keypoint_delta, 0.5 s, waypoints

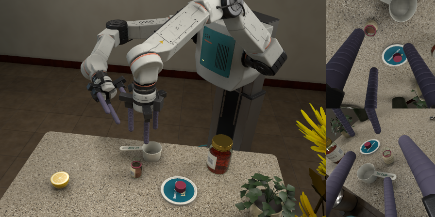R -125 619 886, 48 27 -83, -68 -48 -55, 81. L -32 616 780, 1 100 0, 76 0 65, 74. Camera 791, 3 56 83, 100 -5 0

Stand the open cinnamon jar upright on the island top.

done
